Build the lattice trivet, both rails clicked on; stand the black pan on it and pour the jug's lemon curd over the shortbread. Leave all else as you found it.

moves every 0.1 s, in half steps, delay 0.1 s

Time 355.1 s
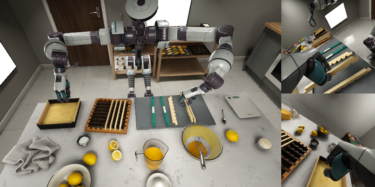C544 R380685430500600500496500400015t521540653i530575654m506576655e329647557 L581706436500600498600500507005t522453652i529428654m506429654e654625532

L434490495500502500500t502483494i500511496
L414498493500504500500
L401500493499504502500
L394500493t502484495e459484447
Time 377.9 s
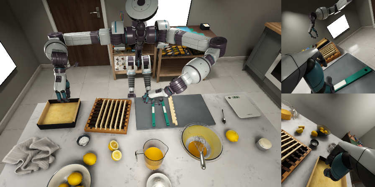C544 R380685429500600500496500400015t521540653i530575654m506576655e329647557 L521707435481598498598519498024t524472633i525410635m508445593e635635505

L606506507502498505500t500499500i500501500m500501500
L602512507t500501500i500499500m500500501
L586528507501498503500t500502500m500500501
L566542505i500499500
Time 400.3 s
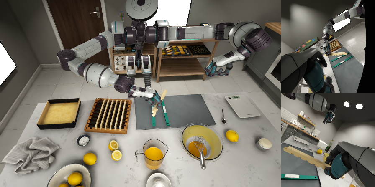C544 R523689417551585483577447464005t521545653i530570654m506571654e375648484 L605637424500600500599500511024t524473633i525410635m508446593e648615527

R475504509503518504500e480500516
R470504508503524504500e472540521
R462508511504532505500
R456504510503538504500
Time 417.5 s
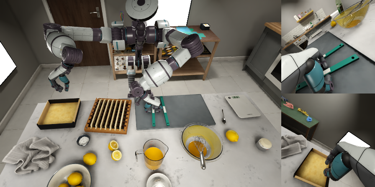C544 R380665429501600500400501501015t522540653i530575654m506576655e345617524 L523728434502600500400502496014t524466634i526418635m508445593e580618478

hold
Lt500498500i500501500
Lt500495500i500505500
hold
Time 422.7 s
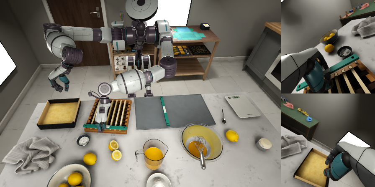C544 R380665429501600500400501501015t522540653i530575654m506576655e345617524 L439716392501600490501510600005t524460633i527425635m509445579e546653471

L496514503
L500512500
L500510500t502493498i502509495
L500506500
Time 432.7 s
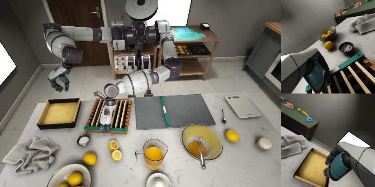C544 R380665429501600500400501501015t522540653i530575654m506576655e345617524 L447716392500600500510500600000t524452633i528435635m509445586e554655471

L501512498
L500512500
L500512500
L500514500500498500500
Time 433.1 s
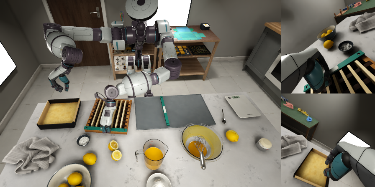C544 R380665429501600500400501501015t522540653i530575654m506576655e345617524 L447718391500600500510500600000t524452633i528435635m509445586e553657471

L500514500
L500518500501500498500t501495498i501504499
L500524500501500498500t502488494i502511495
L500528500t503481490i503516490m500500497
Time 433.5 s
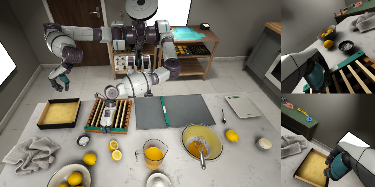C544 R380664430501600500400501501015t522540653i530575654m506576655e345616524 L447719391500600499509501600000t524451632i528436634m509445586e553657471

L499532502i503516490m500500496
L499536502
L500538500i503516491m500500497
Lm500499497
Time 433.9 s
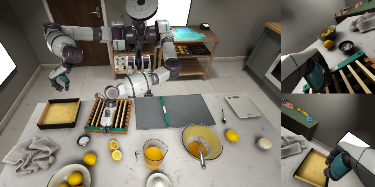C544 R380664430500600500400501501015t522540653i530575654m506576655e345616524 L447719391499600498509502600000t524450631i528437633m509445582e553658471

hold
Lm500499498
hold
L500530500
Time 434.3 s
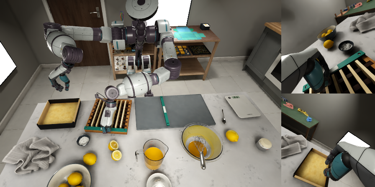C544 R380664430500600500400500501015t522540653i530575654m506576655e345617524 L447719391499600498509502600000t523450631i528437633m509444579e553658471

L500520500
L500508500
L500496500
L500486500
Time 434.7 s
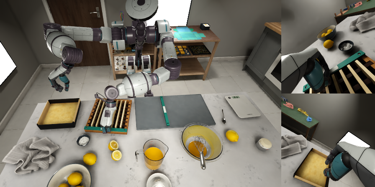C544 R380665429501600500400501501015t522540653i530575654m506576655e345617524 L447719391500600499509501600000t523450632i528437634m509444578e553657471

L500474500t504482490e498492499
L501476503i503515490
L501488503t503483491i503515491
hold
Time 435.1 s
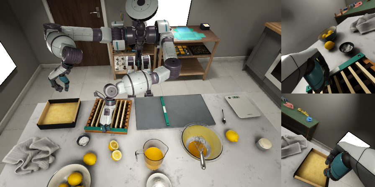C544 R380665429501600500400501501015t522540653i530575654m506576655e345617524 L447715392500600499509501600000t523450632i528437634m509444578e553656471

Lt503484491i502514491m500500501
Lt503486493i502512493
Lt502490494i501509495m500499498
Lt502494496i501505497m500499497
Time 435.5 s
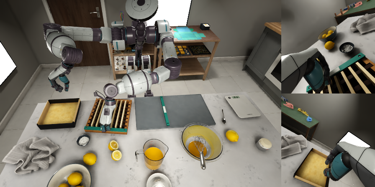C544 R380665429501600500400501501015t522540653i530575654m506576655e345617524 L447715391500600500509500600000t523450633i529437634m509444579e553655471

Lt501497497i501502498m500499497
Lt501499498i501499499m500499497
Lt501501499i500498500m500501500
L500494500t500503500i499497501m500501503
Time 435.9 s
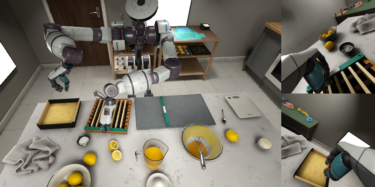C544 R380665429501600500400501501015t522540653i530575654m506576655e345617524 L447715391500600500509500600000t524451632i529435634m509442575e553655471

L500484500t500509501i499490501m500501507
L503472499500498500500t500514501i498484501m500501509
L506464501500496500500t500513501i498485501m500502513
L517470507500492500500i498491500
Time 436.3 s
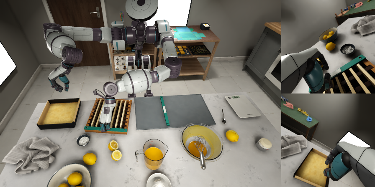C544 R380665429501600500400501501015t522540653i530575654m506576655e345617524 L447711391500600499508501600009t524462633i528422635m509445584e553654471

L529482514500486500500t500503500m500500507
L544494520500478500500i499500500
L554498526501470498500t500499500
L564502529501466498500i500501500
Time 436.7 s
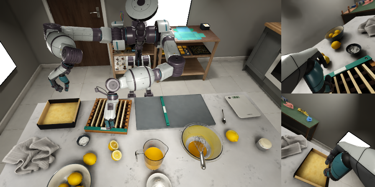C544 R380665429501600500400501501015t522540653i530575654m506576655e345617524 L455707395500600499495501600016t524467633i526417636m509445593e558651471

L567502531501464498500
L571502533501462498500
L569500532501462498500i500501500
L569500532501462498500e536508506
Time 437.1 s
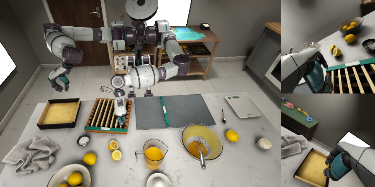C544 R380665429501600500400501501015t522540653i530575654m506576655e345617524 L469707401500600499468501595015t524466633i526417635m509445593e567650472

L569500532501462498500
L569502532501462498500
L569502532501462498500e531480506
L569502532501462498500e533452507
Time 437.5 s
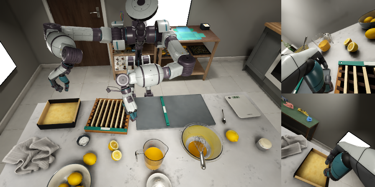C544 R380665429501600500400501501015t522540653i530575654m506576655e345617524 L484707408500600498444502583014t524466633i526418635m509445593e576651473

L571498533502462497500e532438509
L571500533504462497500e525432509
L569498532503462499500e525432512
L570500530501462498500e524434514
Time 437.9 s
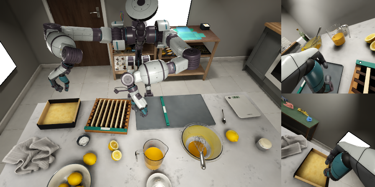C544 R380665429501600500400501501015t522540653i530575654m506576655e345617524 L499707415501600498423502564014t524466633i526418635m509445593e583640475

L570500530501462498500e519430515
L569500532504462497500e518432517
Re502490501 L569496532503462499500e517432519
L571502533503462499500e516436520
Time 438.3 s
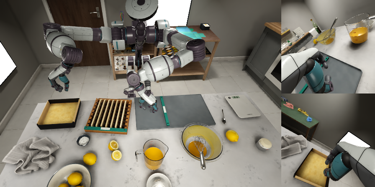C544 R380664429501600500400501501015t522540653i530575654m506576655e345616524 L512707420501600498410502544014t524466633i526418635m509445593e588626479

L571502533501464498500e512432523
L570496530501462498500e511432525
L569498532503462499500e519462520
L566504530503464499500e532492516
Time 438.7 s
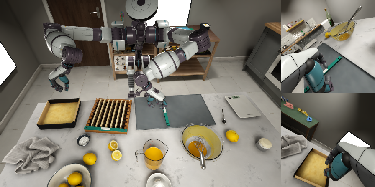C544 R380665429501600500400501501015t522540653i530575654m506576655e345616525 L529707428502600498401502514014t524466633i526418635m509445593e592612484

L564514529503466499500e536506513
L555530524503470499500e532516509
L542544519501478498500e522528501
L525554512501486498500e510532494
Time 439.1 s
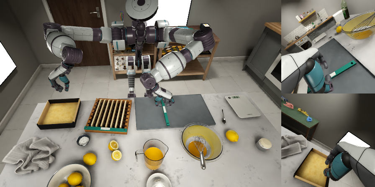C544 R380665429501600500400501501015t522540653i530575654m506576655e345616525 L542711434502600499400502491014t524466633i526418635m509445593e600612487

L511556504501492498500
L504546500
L502534501
L500516500
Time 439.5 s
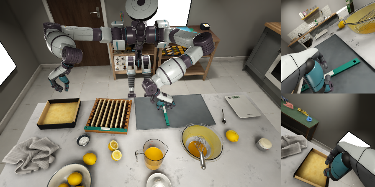C544 R380665429501600500400501501015t522540653i530575654m506576655e345616525 L544722435503600500401503486014t524466633i526418635m509445593e601619485

L499506502
hold
hold
hold
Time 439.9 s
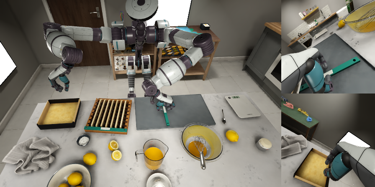C544 R380665429501600500400501501015t522540653i530575654m506576655e345616525 L544724435503600500401503486014t524466633i526418635m509445593e601620485

L501506498
L501512498
L501516498
L499518497499500502500
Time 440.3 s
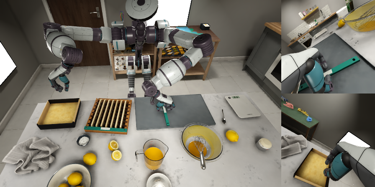C544 R380665429501600500400501501015t522540653i530575654m506576655e345616525 L544725435503600500401503486014t524466633i526418635m509445593e600621485

L498516499
L500514500
hold
hold
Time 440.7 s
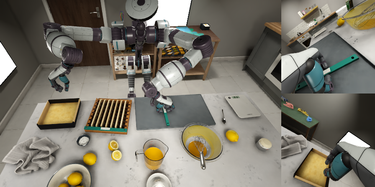C544 R380665429501600500400501501015t522540653i530575654m506576655e345616525 L544728435502600499401502486014t524466633i526418635m509445593e600623484

hold
Lt501499500i500501500
Lt500496500i500505500
Lt500496500
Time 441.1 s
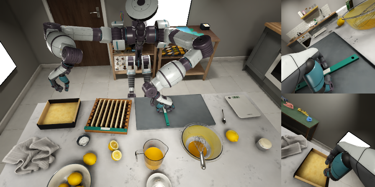C544 R380665429501600500400501501015t522540653i530575654m506576655e345616525 L544728435502600499401502486014t524466633i526418635m509445593e600623484

Lt500496500i500504500
Li500504500
Lt500498500
Lt500500499i500502499m500500499
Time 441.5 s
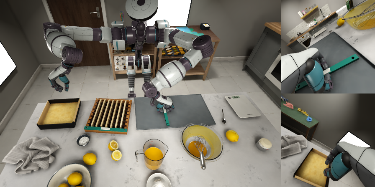C544 R380665429501600500400501501015t522540653i530575654m506576655e345616525 L544728435502600499401502486007t524462633i526424635m509445593e600623484

Lt501492496i502509496m500500496
Lt502485492i503514492
Lt502485493i503514493m500500496
Lt502487495i502513494m500500496
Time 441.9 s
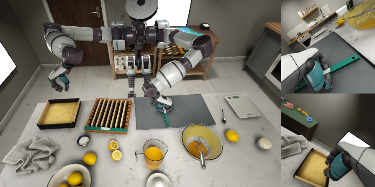C544 R380665429501600500400501501015t522540653i530575654m506576655e345616525 L544728435502600499401502486005t524461632i527425634m509445589e600623484

L500496500m500500496
L500486500m500500496
L497460501500498500500t501488495i502512494m500500496
L489436503500494500500t501489496i502511495m500500496
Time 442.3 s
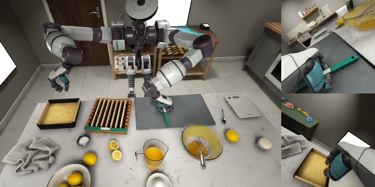C544 R380665429501600500400501501015t522540653i530575654m506576655e345616525 L544726435502600499401502486005t524461633i527426635m509445584e601623484

L475436507501490498500t501490496m500500496
L459452511501484498500i502510495e465474492
L441474515503476499500t502491496m500499498e444480482
L427488516501468498500t502491497i502509496e423476478
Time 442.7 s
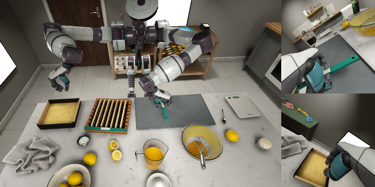C544 R380665429500600500400500501015t522540653i530575654m506576655e345616525 L538714437502600499403502477005t524461633i527426635m509445580e598617485

L419498519502464497500t501492497e416490474
L416500519503464499500e427506475
L417502522503464499500i501508496e433518476
L417500522503464499500e440520480
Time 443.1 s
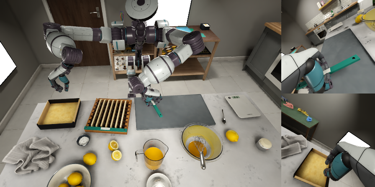C544 R380665429501600500400501501015t522540653i530575654m506576655e345616525 L520714441504600501412504452005t524461633i528426635m509444579e582614480

L417500522503464499500e439520482
L416498519503464499500t501493497
L415500521503464499500
L417500522502464501500
